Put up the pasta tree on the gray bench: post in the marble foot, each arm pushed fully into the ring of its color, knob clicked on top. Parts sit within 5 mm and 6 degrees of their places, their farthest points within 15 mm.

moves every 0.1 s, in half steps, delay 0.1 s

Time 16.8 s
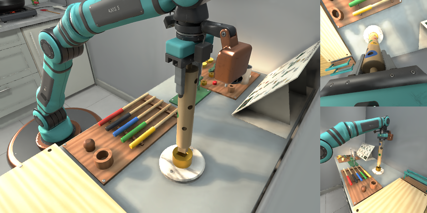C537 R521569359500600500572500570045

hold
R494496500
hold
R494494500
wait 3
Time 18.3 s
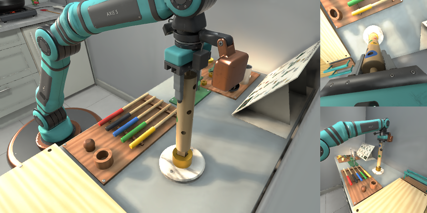C537 R520573359500600500572500570046

R497536500
R499544499
R500546500
R500546500
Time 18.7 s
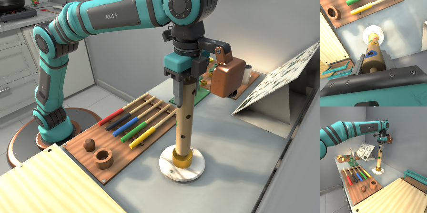C537 R520578360501600500572500570045

R500534500
hold
R499516499
hold
hold
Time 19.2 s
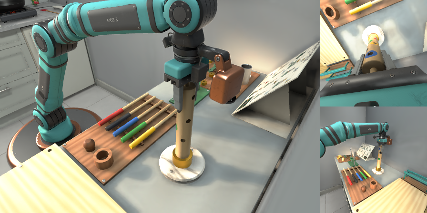C537 R520581360500600500572500570045

R497508500
R497502500501500499524
R497500500
R496494501
hold
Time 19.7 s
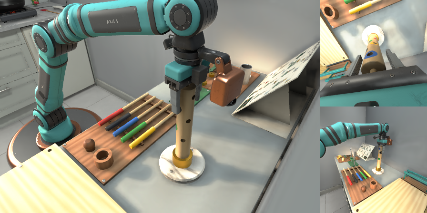C537 R520582359501600500572499570069

hold
hold
hold
R490472507
R480452514499498499500
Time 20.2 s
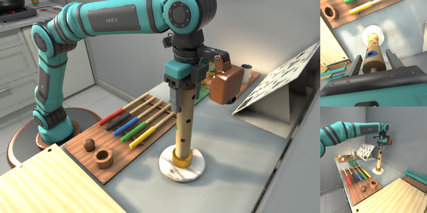C537 R520581360501600500572499570069

R461442534497488497500
R441452552494476494500
R429470565492464491500
R425490569491458490500
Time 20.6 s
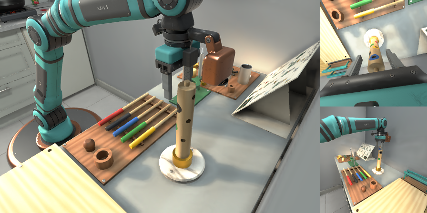C537 R514573365503600499566499576069

R428506569493456488500
R428518568493454487460
R429524567493454485460
R431532566494454485468
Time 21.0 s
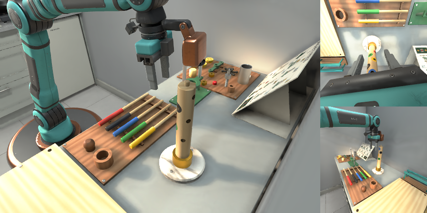C537 R502575377510599496543499590049

R432540565495454485500
R435546562497454486500
R438552559498454486500
R441556559499454486500
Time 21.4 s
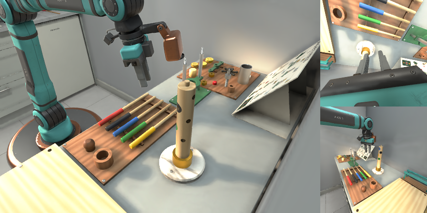C537 R491582388520598497517500598028

R442558559500454484500
R442560558499454484500
R444562558502454486500
R446564559503454486500
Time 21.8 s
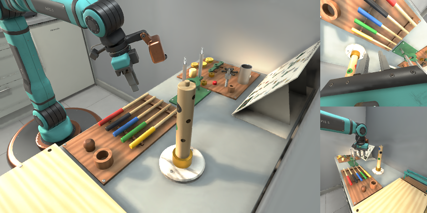C537 R483591397528596502493500600028

R446566557504454486500
R445566558505454485500
R446568558506454485500
R448568558507454487500
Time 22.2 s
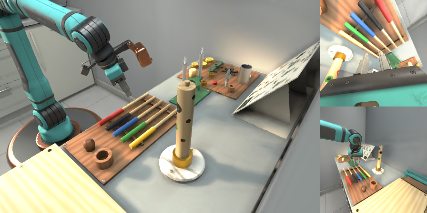C537 R472604408534593514463500593028

R447570556507454488500
R449572555508456488500
R452572553509456489500
R457572548510458490500
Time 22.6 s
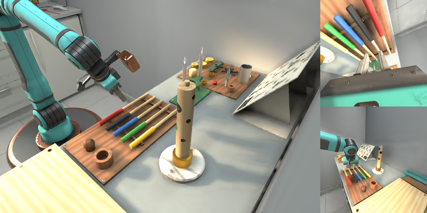C537 R464616417536589527440500580028

R467564535509464492500
R477552522507472493500
R487532513504482496500
R493516507
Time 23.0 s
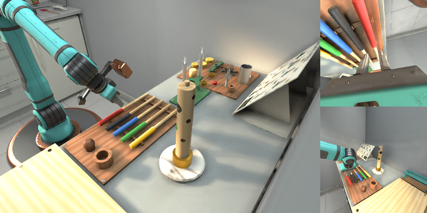C537 R459627423534586538425500566028

hold
hold
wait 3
R501498502
hold
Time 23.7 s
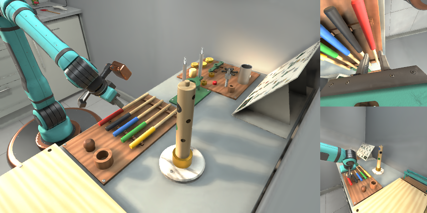C537 R458629423533586539423500564028

hold
hold
R500516503
R500536503
R500550503
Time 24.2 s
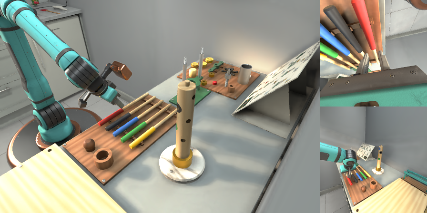C537 R459629423533586539423500564028

R498550501
R497536503
R498518501
R498506501
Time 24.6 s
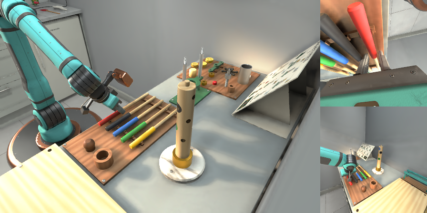C537 R459637423533586539423500564028

hold
R498498501500500500472
hold
hold
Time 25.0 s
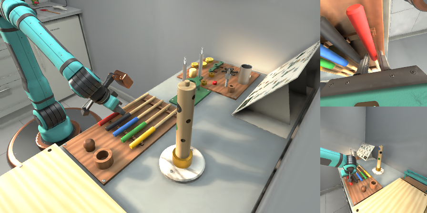C537 R459638423533586539423500564028

hold
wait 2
R502474493
R507450486500504500500
R510432481500516500500
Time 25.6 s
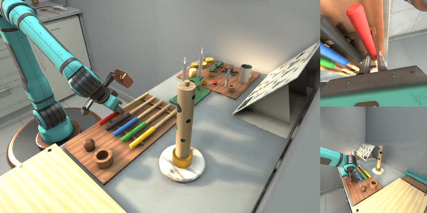C537 R459637423533586539423500564018

R513428478500532500500
R513432478500542500500
R516434476500546500500
R517438475499548501500
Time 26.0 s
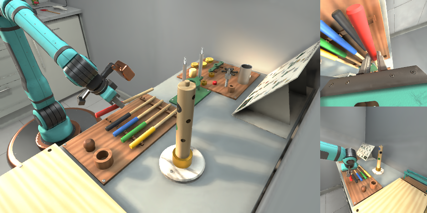C537 R462625419539586533436500577018

R521440476499548502500
R523442477498548499500
R524442477498548499500
R528444478498548499500
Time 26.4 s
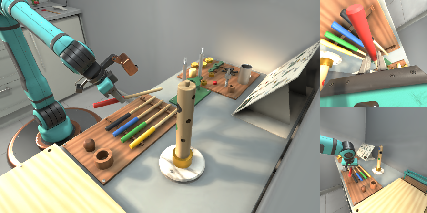C537 R465615415546586521460499592018

R530446477498548499500
R534448477500548500500
R536446478500548500500
R540448478500548500500
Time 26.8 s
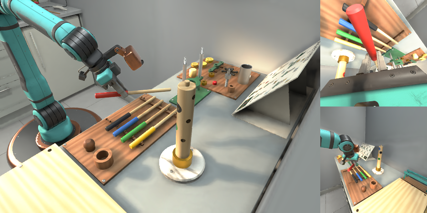C537 R471607411550587507488499599018

R544448478498548500500
R546450477498548500500
R549452475498548500500
R553452475500548500500
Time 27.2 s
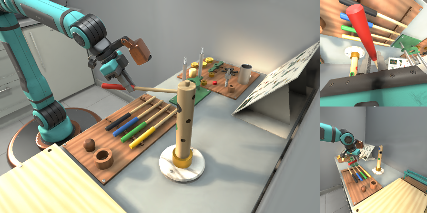C537 R478598407549587492516500599018

R558456476500548500500
R562458475500548500500
R566460477500548500500
R571464473500548500500
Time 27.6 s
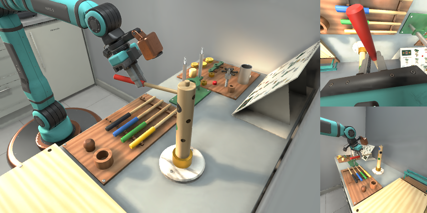C537 R488591402544587479543500590018

R576468474500548500500
R582476473500548500500
R586482475500548500500
R591494479498548501500
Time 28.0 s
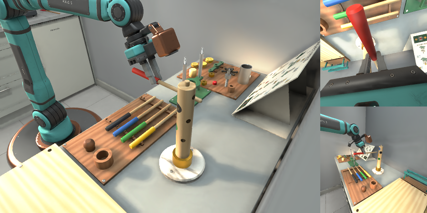C537 R502587398536588468567499575018

R595504481499548501500
R598516487500548500500
R599528491500548500500
R592540504500548500500
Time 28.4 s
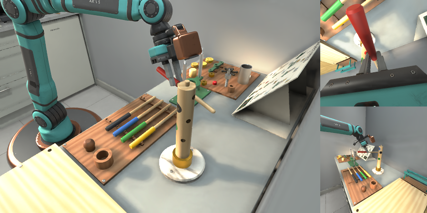C537 R519588395525588460585500553018

R581550516500548500500
R556554536500548500500
R531554551500548500500
R508548561500548500500
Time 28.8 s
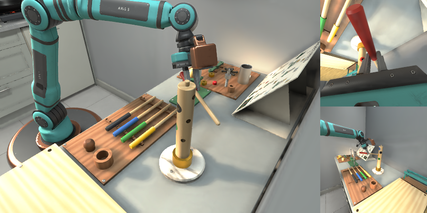C537 R532597398512588454596500527018

R493542562502546500500
R486540559502546500500
R483538551502544500500
R483534534500538500500
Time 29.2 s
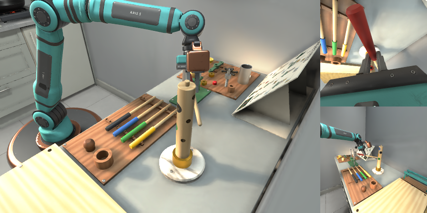C537 R531605408500588453600500499018

R485524517500528500500
R488512505500518500500
R494504499
hold
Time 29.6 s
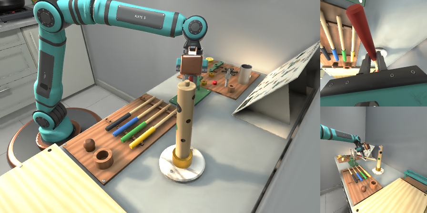C537 R530609411493588454599500484018

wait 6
R496496501
hold
hold
R495494495
R494494489502500500500
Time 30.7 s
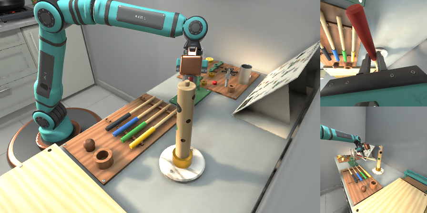C537 R529609411492588454598500483018

R493494481
R492496475
R491498471
R491498471
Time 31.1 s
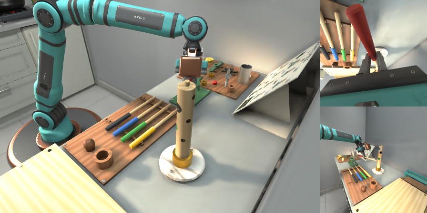C537 R529609408492589455598500483018

R492498479
hold
hold
R493500473
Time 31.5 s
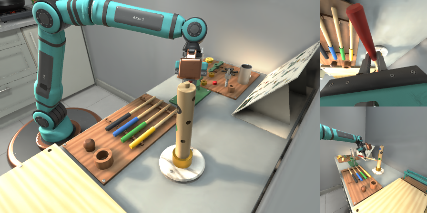C537 R528609406492589455598500483018

R489500451
R486500429
R484500422
R485500427
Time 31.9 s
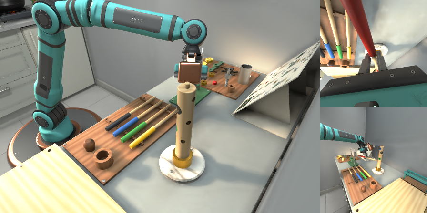C537 R527609400492589455598500483019

R487502437
R490500455
hold
hold
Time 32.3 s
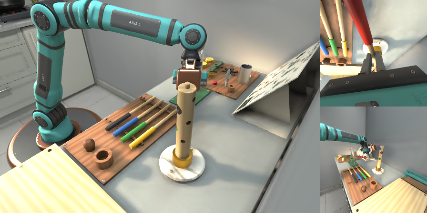C537 R526610390492589456598500482013

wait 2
R495496497
R496496499500500500516
R496496499502500500500
hold
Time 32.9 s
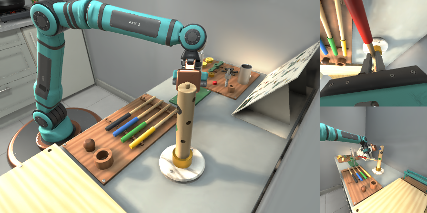C537 R525610389492589455598500483021

hold
R497496509
R501496528
R507494554
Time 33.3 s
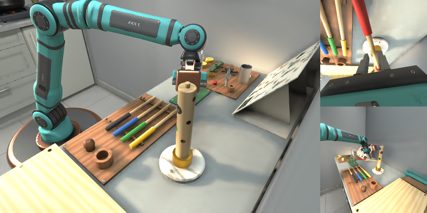C537 R525609389492590456598500483028

R512490581
R515490599
R515490597
R512492579
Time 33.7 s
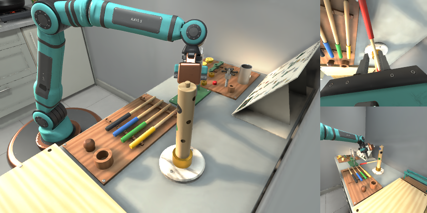C537 R527609401492589456598500483028

R507494550
R503496526
hold
hold
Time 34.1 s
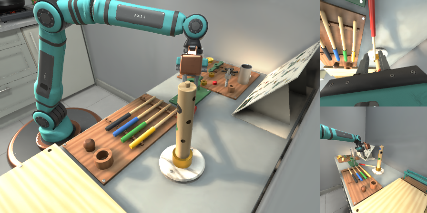C537 R529608411492589456598500483028

hold
hold
hold
hold
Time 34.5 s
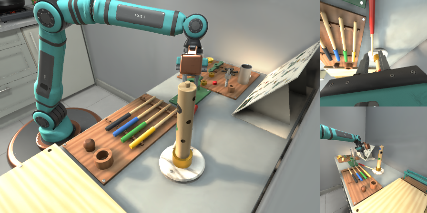C537 R529608412492589456598500483028

hold
R496504501500506502500
R496512501501514504500
R496524501503522508500
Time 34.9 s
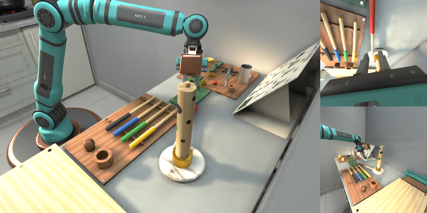C537 R529608412491590456598501481028

R496534501506528509500
R496544499506530509500
R498556499505528509500
R501572497503520508500
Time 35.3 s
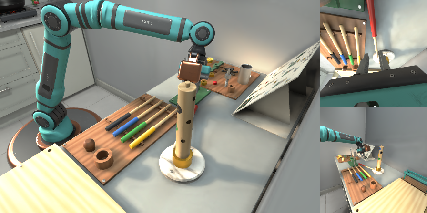C537 R529614412481590460595505468028

R505578496501510504500
R505572496
R503554497
R499532498
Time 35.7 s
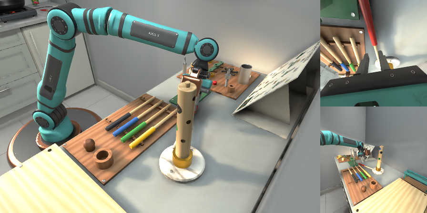C537 R530628411475590464591509460028

R499516498
hold
hold
hold
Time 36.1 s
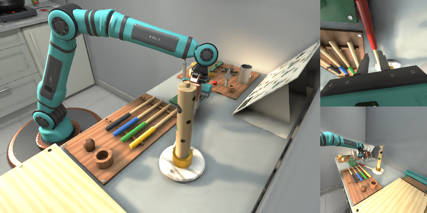C537 R530631411475590463591509460028

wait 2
R498518501
R499538503
R499552503
R499550503
R498534501
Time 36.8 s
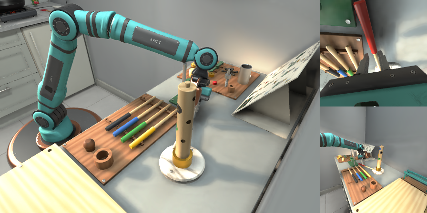C537 R531637411475590463591509460028

hold
R501494502500500500500
hold
hold
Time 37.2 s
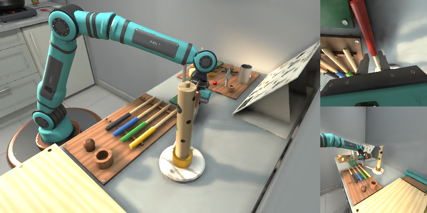C537 R530638410476590464591508460028

R499496503
hold
R498492496
R499488492
R499482487
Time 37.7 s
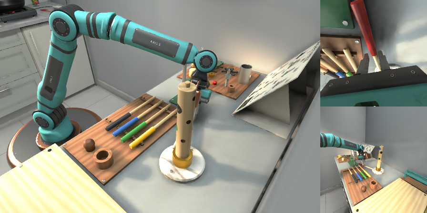C537 R531638410476590463591508460028

R498484486
hold
hold
hold
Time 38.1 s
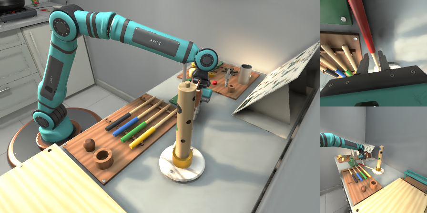C537 R531636409476590463591508460028

hold
R490498491503500501500
R483498481506500504500
R479504477509502505500
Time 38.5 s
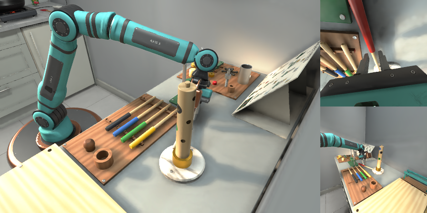C537 R530636408476590464591509460028

R482512479511502506500
R486522489
R493526494
R496522500
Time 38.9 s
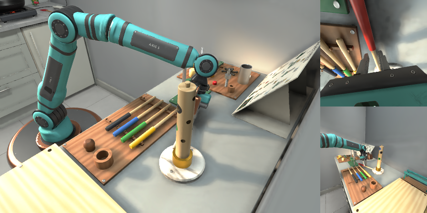C537 R528639405473591469591514460028

hold
hold
hold
R498498501500500500472
